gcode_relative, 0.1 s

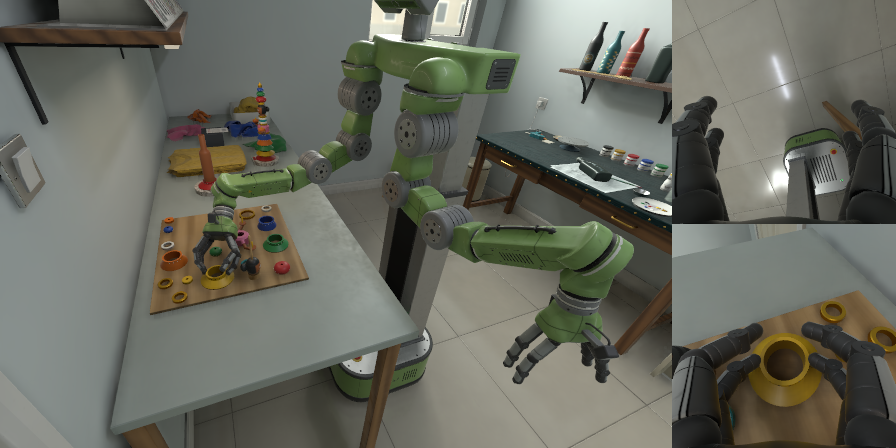R 617 97 51, 28 77 -57, 94 -34 0, 36, tips 18 -28 145, 18 25 145, -18 33 146, -18 -33 146. L 29 660 123, -2 19 -98, 93 -36 -9, 126, tips 18 74 147, 18 -74 147, -18 -74 147, -18 74 147. Base. Camera 556 833 664, -31 -77 -56, -94 35 4

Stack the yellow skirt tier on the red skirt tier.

T1 G91 G1 X0.1 Y0.0 Z4.0 A0.0 B0.0 C0.0 S34.1
